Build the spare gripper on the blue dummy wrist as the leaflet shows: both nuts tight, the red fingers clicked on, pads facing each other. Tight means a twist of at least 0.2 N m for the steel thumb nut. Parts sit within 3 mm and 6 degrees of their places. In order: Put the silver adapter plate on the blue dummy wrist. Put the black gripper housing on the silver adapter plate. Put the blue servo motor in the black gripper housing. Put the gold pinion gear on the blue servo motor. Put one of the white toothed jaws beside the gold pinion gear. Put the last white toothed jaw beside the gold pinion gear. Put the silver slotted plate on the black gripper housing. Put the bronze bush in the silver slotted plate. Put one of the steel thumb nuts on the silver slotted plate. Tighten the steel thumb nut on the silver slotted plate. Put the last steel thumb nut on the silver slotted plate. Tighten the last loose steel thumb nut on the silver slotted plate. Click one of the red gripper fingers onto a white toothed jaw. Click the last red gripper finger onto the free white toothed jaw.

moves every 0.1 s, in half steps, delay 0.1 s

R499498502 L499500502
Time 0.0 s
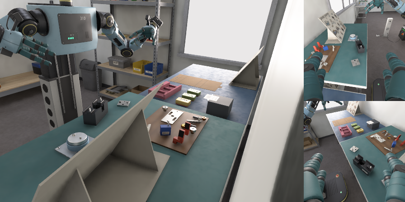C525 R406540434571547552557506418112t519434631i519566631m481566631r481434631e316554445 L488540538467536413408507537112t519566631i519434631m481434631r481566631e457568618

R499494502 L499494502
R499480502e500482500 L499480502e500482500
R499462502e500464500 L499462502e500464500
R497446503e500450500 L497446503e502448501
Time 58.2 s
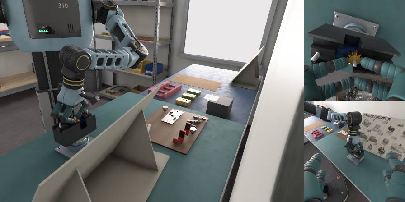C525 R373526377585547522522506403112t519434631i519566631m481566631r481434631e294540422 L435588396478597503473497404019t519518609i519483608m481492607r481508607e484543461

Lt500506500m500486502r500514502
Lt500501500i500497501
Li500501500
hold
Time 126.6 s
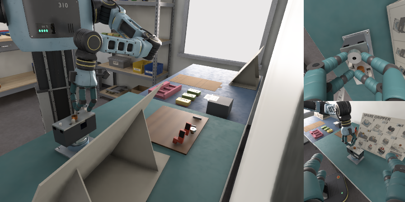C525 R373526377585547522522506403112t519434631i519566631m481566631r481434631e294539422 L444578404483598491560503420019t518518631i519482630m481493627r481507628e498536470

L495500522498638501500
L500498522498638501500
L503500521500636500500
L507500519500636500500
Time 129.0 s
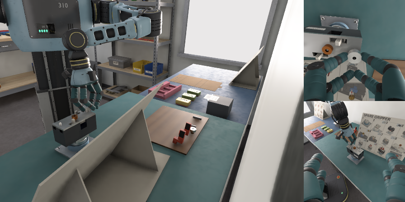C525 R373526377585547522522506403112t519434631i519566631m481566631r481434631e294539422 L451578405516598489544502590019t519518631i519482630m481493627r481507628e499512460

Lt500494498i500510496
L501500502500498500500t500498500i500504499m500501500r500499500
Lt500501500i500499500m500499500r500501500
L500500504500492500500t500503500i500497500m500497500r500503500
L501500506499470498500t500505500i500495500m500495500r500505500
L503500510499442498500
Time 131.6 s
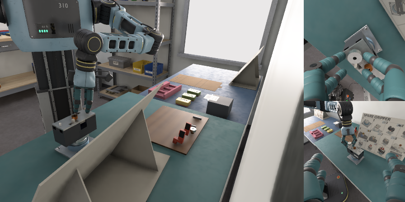C525 R373526377585547522522506403112t519434631i519566631m481566631r481434631e294540422 L443578405482598493546503411030t519523631i519477631m481477631r481523631e500530468

L515500490498354501500
L517500494500354500500
L520500499498354501500
L520500504498358501500
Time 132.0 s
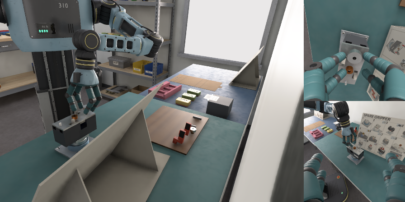C525 R373526377585547522522506403112t519434631i519566631m481566631r481434631e294540422 L446578402494598482598502479030t519523631i519477631m481477631r481523631e500533470

L517500507498374501500
L512498507500396500500
L508498507500434500500
hold
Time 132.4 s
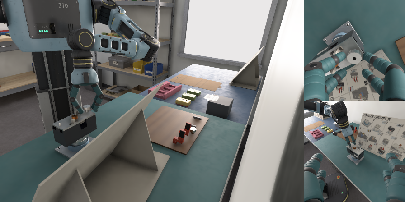C525 R373526377585547522522506403112t519434631i519566631m481566631r481434631e294540422 L449578403507598481587503548030t519523631i519477631m481477631r481523631e496538469

hold
hold
hold
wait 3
L502500504
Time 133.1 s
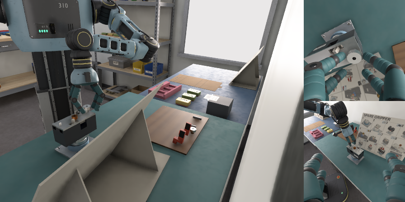C525 R373526377585547522522506403112t519434631i519566631m481566631r481434631e294540422 L450578403509598482583503555030t519523631i519477631m481477631r481523631e495538469

hold
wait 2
L501498502t500495500i500505500m500505500r500494500
L501496502500498500500
Lt500495500i500505500m500505500r500494500
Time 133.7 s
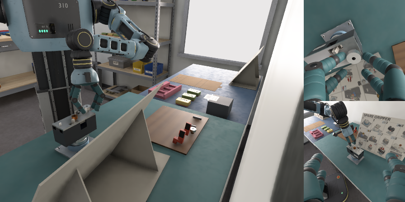C525 R373526377585547522522506403112t519434631i519566631m481566631r481434631e294540422 L450578403509598482583503555026t519521631i519478631m481479631r481521631e495538469

L499498503500500500500t500495500i500506500m500505500r500495500
L499498503500502500500t500499499i500502499m500501499r500498499
L499498503500508500500t500496498i500507497m500505498r500494497
L497498499500532500500t500493497i500512495m500509496r500490496
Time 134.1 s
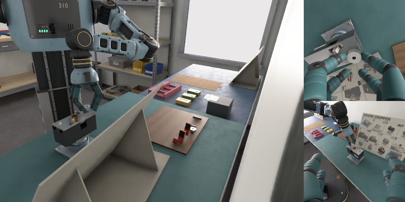C525 R373526377585547522522506403112t519434631i519566631m481566631r481434631e294540422 L450578403509598482583503555022t519519631i519480632m481483631r481515631e495538469

L493498499500560500500t500491497i500514495m500511496r500489496
L488498499500594500500
L485498501498618501500t500491497
L483498502498634501500
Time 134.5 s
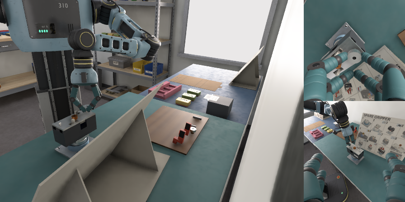C525 R373526377585547522522506403112t519434631i519566631m481566631r481434631e294540422 L448578402502598480598502519020t519518631i519482631m481492627r481506628e497537470

L483498506500638500500
L483498511500640500500
L485498514501640502500
L488498517501642502500
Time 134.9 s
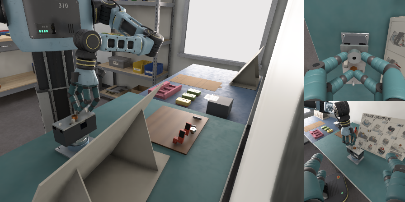C525 R373526377585547522522506403112t519434631i519566631m481566631r481434631e294540422 L445578403485598487574503433020t519518631i519482631m481492627r481506627e500532470

L489498519501642502500
L493498521498640501500
L498498523498640501500
L503498523498640501500
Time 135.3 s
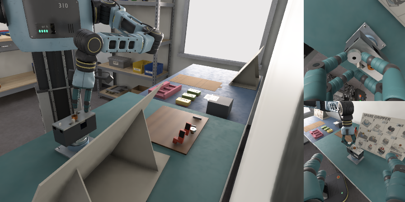C525 R373526377585547522522506403112t519434631i519566631m481566631r481434631e294540422 L443578406480598501509503400020t519518631i519482631m481492627r481506627e500529468

L506498521500642500500
L510498520500640500500
L513498518500640500500
L517498516500640500500
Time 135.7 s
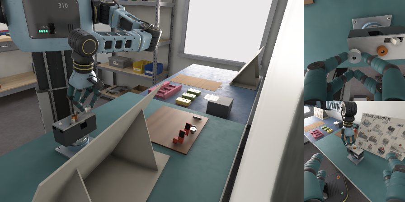C525 R373526377585547522522506403112t519434631i519566631m481566631r481434631e294540422 L444578410487598516432503427020t519518631i519482631m481492627r481506627e498526463

L520498513500642500500
L520498508500640500500
L520498504500640500500
L520498499500640500500
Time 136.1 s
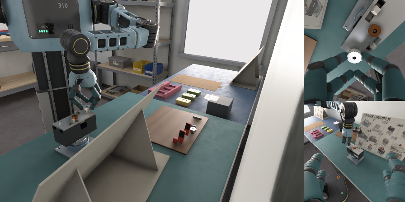C525 R373526377585547522522506403112t519434631i519566631m481566631r481434631e294540422 L448578411505598519401502513020t519518631i519482631m481492627r481506627e495521458

L519498497500640500500
L516498492500640500500
L514498488500640500500
L512498488500642500500
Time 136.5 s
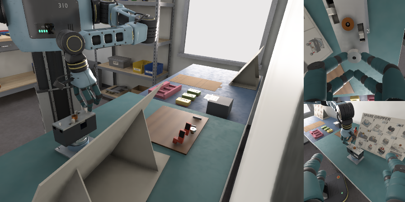C525 R373526377585547522522506403112t519434631i519566631m481566631r481434631e294540422 L451578409517598511435502576020t519518631i519482631m481492627r481506627e495518457

L508498485500642500500
L504498485500640500500
L499498485500636500500
L495498489500622500500
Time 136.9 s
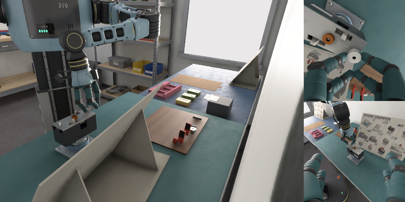C525 R373526377585547522522506403112t519434631i519566631m481566631r481434631e294540422 L452578406519598495514502599020t519518631i519482631m481492627r481506627e498513459

L494498492500600500500
L496498496500564500500
hold
L499498503
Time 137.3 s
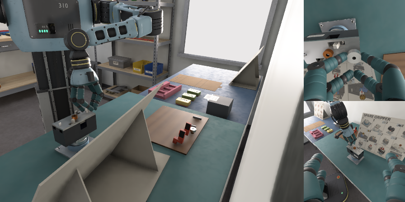C525 R373526377585547522522506403112t519434631i519566631m481566631r481434631e294540422 L451578404514598485564502577020t519517631i519482631m481492627r481506627e500511461

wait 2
Lt500496499i500507498m500501500r500499500
L500498504500498500500t500499500i500499500m500501500r500501500
L500498504500496500500t500502500i500498500m500498500r500502500
L500498504498492501500t500504500i500496500m500496500r500504500
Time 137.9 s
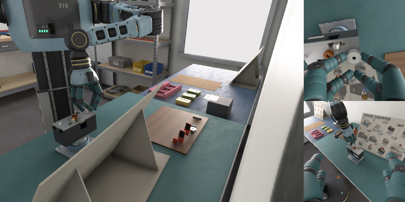C525 R373526377585547522522506403112t519434631i519566631m481566631r481434631e294540422 L451578404514598485565502576021t519518631i519481631m481492628r481506628e500510461

L503498505498472501500t500505500i500496500m500495500r500504500
L504500509500444500500t500503500i500497500m500494501r500505501
L506500513500408500500i500499500m500492502r500510502
L506500517500382500500m500492503r500510503
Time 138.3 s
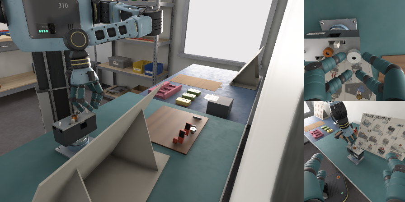C525 R373526377585547522522506403112t519434631i519566631m481566631r481434631e294540422 L451578405516598487552503585030t519523631i519477631m481488628r481511628e500511461

L502500521500366500500m500492502r500509502
L500498522500360500500r500506502e483530488
L495498521500358500500m500496501r500504501
L492498520500356500500
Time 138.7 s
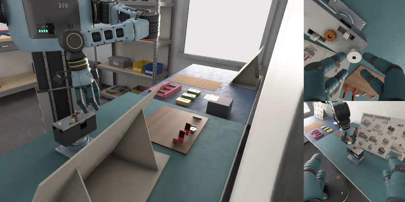C525 R373526377585547522522506403112t519434631i519566631m481566631r481434631e294540422 L452578408520598502480502598030t519523631i519476631m481479630r481520631e497514458

L486500518499356498500
L485500514499358498500
L483500511499358498500
L481500507500358500500
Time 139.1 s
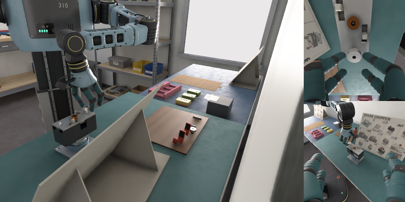C525 R373526377585547522522506403112t519434631i519566631m481566631r481434631e294540422 L450578410512598516413503549030t519523631i519476631m481477631r481523631e495519458

L481500503500356500500
L482500500500358500500
L484500495500358500500
L487498491500358500500
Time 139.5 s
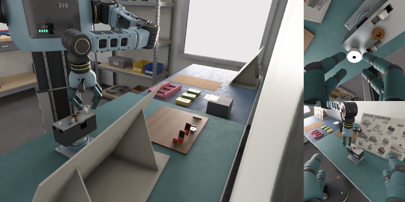C525 R373526377585547522522506403112t519434631i519566631m481566631r481434631e294540422 L446578411496598520406503466030t519523631i519476631m481477631r481523631e496524460

L488498488500356500500
L491498487500356500500
L495500485500356500500
L501500484500358500500
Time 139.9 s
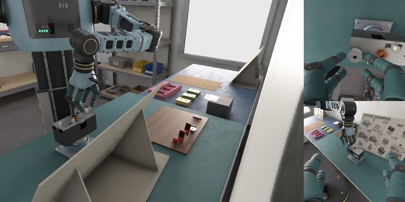C525 R373526377585547522522506403112t519434631i519566631m481566631r481434631e294540422 L443578408483598510464503407030t519523631i519476631m481477631r481523631e498527464

L505500484498358501500
L508498485498358501500
L512500488498356501500
L513498489500360500500
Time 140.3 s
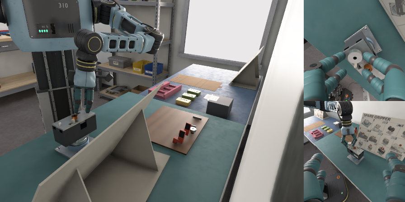C525 R373526377585547522522506403112t519434631i519566631m481566631r481434631e294540422 L444578405482598493547502412030t519523631i519476631m481477631r481523631e500530469

L513500494501376502500
L513500498498400501500
L509500500498436501500
hold
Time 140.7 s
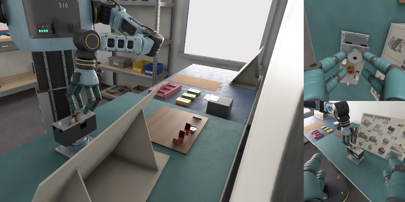C525 R373526377585547522522506403112t519434631i519566631m481566631r481434631e294540422 L446578403491598482595503469030t519523631i519476631m481477631r481523631e500533471

L502498504500490500500
hold
hold
hold
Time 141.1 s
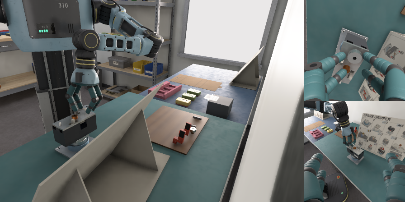C525 R373526377585547522522506403112t519434631i519566631m481566631r481434631e294540422 L447578403494598481598503482030t519523631i519476631m481477631r481523631e500533471

L504500500500476500500t500496500i500506500m500505500r500495500
L506500499500454500500
L507500501500458500500t500496500m500505500r500495500
L504500503t500496500i500506500m500505500r500495500
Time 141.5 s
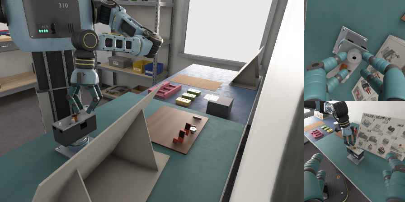C525 R373526377585547522522506403112t519434631i519566631m481566631r481434631e294540422 L447578402497598480600503498023t519520631i519481631m481481631r481519631e499534470

L502500504500494500500t500499500i500502500m500501500r500499500
L501500502500506500500t500497499i500507497m500505498r500495498
L496500502500530500500t500493497i500512495m500509496r500491496
L492500502500558500500t500491496i500514494m500511495r500488495
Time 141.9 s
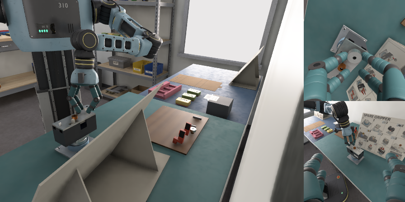C525 R373526377585547522522506403112t519434631i519566631m481566631r481434631e294540422 L447578402497598480600503501021t519519631i519482631m481485630r481515630e499535470

L489498505500590500500t500492497m500508497
L486498507498614501500i500514495m500505498
L486498512498630501500t500492498m500503500
L487498513498634501500r500498500
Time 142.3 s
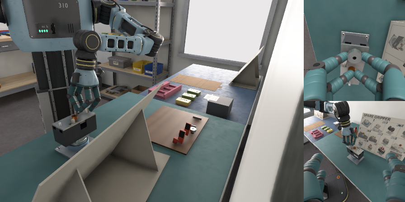C525 R373526377585547522522506403112t519434631i519566631m481566631r481434631e294540422 L445578403488598485586503449019t519518630i519482631m481493627r481506627e500532470

L490498516500636500500
L492498520500636500500
L496498520500636500500
L499498521500636500500
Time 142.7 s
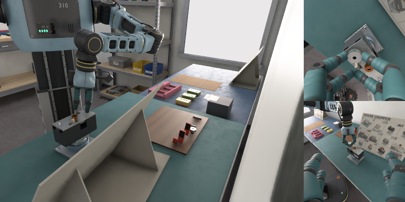C525 R373526377585547522522506403112t519434631i519566631m481566631r481434631e294540422 L443578405480598498522503402019t519518631i519482631m481493628r481507628e500529468

L503498521500636500500
L508498521500638500500
L510498520500638500500
L512498516501636502500
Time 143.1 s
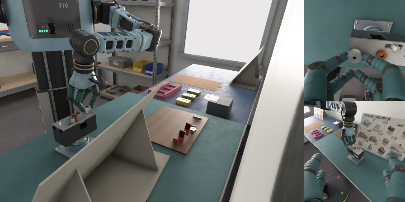C525 R373526377585547522522506403112t519434631i519566631m481566631r481434631e294540422 L444578409486598513444503417019t519518631i519482631m481493628r481507628e498526464

L515498513500636500500
L518498509500636500500
L519498506500636500500
L520500504500636500500
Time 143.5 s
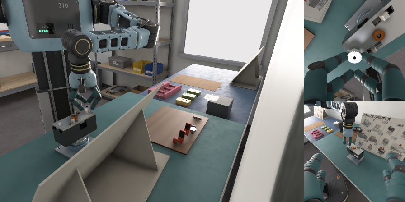C525 R373526377585547522522506403112t519434631i519566631m481566631r481434631e294540422 L447578411500598520401503485019t519518631i519482631m481493628r481507628e496522459

L517498498500636500500
L518498496500636500500
L514498493500636500500
L513498489500636500500
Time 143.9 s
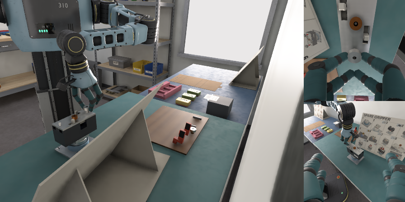C525 R373526377585547522522506403112t519434631i519566631m481566631r481434631e294540422 L450578410514598514421503561019t519518631i519482631m481493628r481507628e495518457

L509498487500636500500
L506498486500636500500
L502500486500636500500
L499498485500634500500
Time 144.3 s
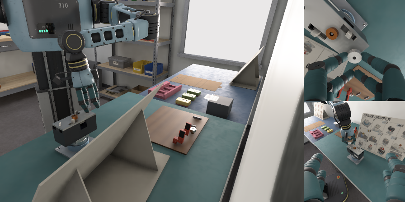C525 R373526377585547522522506403112t519434631i519566631m481566631r481434631e294540422 L452578406520598497501503600019t519518631i519482631m481493628r481507628e498513459

L496498488500618500500e518490518
L496498491500596500500
L496500496500560500500
L498498501500530500500
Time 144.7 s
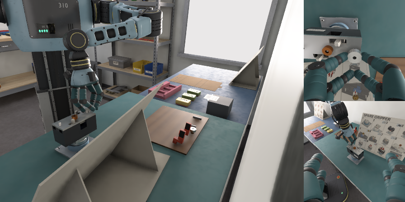C525 R373526377585547522522506403112t519434631i519566631m481566631r481434631e294540422 L451578404515598487555503584019t519518631i519482631m481493628r481507628e500512461

L499498503
hold
hold
L500498504500498500500t500494498i500511497m500502499r500498499
Lt500498500i500504499m500501500r500499500
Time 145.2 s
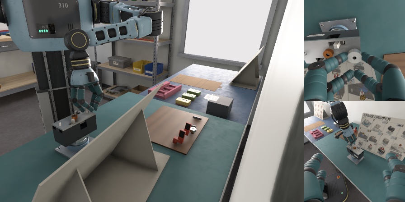C525 R373526377585547522522506403112t519434631i519566631m481566631r481434631e294540422 L451578404514598486561503579019t519518631i519482631m481493628r481507628e500511461

L500500504500496500500t500501500i500499500m500499500r500501500
L502500504500492500500t500503500i500497500m500497500r500503500
L503500505500472500500t500505499i500495499m500495500r500505500
L504498509500444500500t500504500
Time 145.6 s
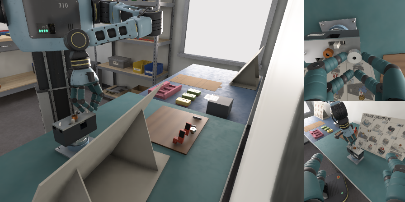C525 R373526377585547522522506403112t519434631i519566631m481566631r481434631e294540422 L451578404515598486559502580023t519520631i519480631m481492628r481508628e500511461

L504498513500408500500t500501500i500498500m500492501r500508501
L504498518498382501500m500491502r500509502
L501498520498366501500m500491502r500509502
L498500523500360500500t500500501m500493502r500507502
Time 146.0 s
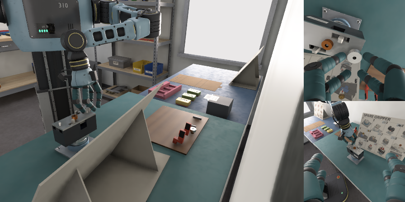C525 R373526377585547522522506403112t519434631i519566631m481566631r481434631e294539422 L452578406519598494517502599029t519523631i519477631m481485629r481515629e498513459

L495500521500358500500
L492500520501356497500t500501500m500497501r500503501
L486498516499356498500
L483500515500358500500
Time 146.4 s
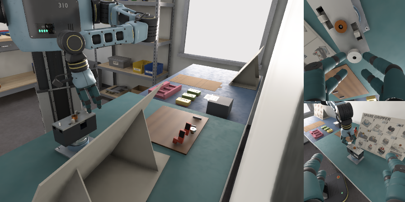C525 R373526377585547522522506403112t519434631i519566631m481566631r481434631e294539422 L451578409517598510437502578029t519523631i519477631m481478631r481522631e496517458

L482500509500358500500
L483500506500358500500
L483498502500358500500
L483500497500358500500
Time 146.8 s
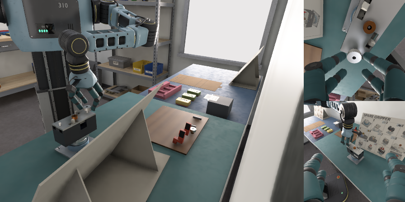C525 R373526377585547522522506403112t519434631i519566631m481566631r481434631e294539422 L448578411503598520400503503030t519523631i519477631m481477631r481523631e495521459

L483500493500356500500
L486500489500356500500e511530526
L489498487500358500500
L493498486500358500500
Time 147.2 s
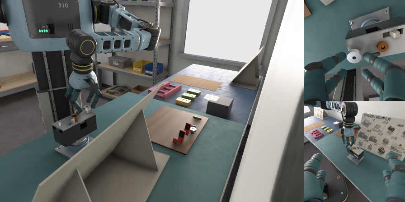C525 R373526377585547522522506403112t519434631i519566631m481566631r481434631e294540422 L444578409487598515432503427030t519523631i519477631m481477631r481523631e497525462

L497498484500358500500
L499500485500356500500
L505500484500356500500
L509500487500356500500
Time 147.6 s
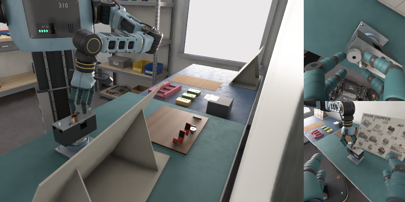C525 R373526377585547522522506403112t519434631i519566631m481566631r481434631e294540422 L443578406481598501511503401030t519523631i519477631m481477631r481523631e499529467

L513498489498358501500
L513500491498360501500
L515500495498376501500
L513500498498400501500
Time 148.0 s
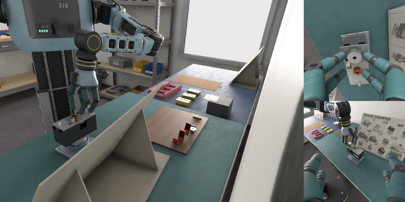C525 R373526377585547522522506403112t519434631i519566631m481566631r481434631e294540422 L445578403487598485582502443030t519523631i519477631m481477631r481523631e500532470

L509498500500436500500
hold
hold
hold
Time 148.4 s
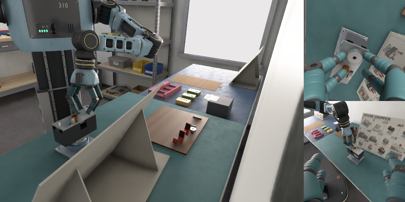C525 R373526377585547522522506403112t519434631i519566631m481566631r481434631e294540422 L447578402495598481599503486030t519523631i519477631m481477631r481523631e499534470

hold
L504500503500486500500t500496500i500505500m500505500r500495500
L506500504500474500500
L504500504498476501500t500496500i500505500m500505500r500495500
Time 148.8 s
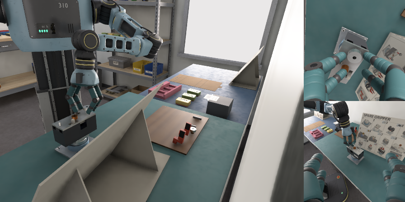C525 R373526377585547522522506403112t519434631i519566631m481566631r481434631e294540422 L447578402495598481599502488028t519523631i519478631m481478631r481522631e499534470

L502498504498488501500t500496500m500505500r500495500
L502498504500498500500t499500500i500501499m500502500r500498500
L501498502500506500500t500497499i500507498m500504499r500496499
L496500502500532500500t500494498i500512496m500508497r500492497
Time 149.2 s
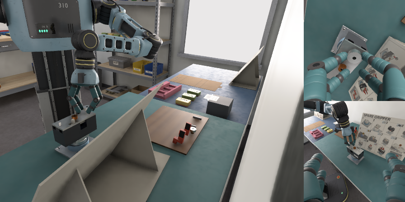C525 R373526377585547522522506403112t519434631i519566631m481566631r481434631e294540422 L448578402497598480600503498023t518519631i519480631m481484631r481516631e499535471

L493500504500562500500t500492497i500515495m500511495r500489495
L487498506500596500500m500509496
L487498509500622500500t500491498i500515495m500506498r500493498
L486498512500638500500r500497499
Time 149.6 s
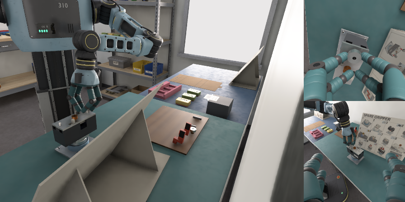C525 R373526377585547522522506403112t519434631i519566631m481566631r481434631e294540422 L446578402491598482595503468020t519518630i519482631m481492627r481507627e500534471

L487498515500644500500
L490498521499646503500t500492497
L493498521499646503500
L498498523499646503500
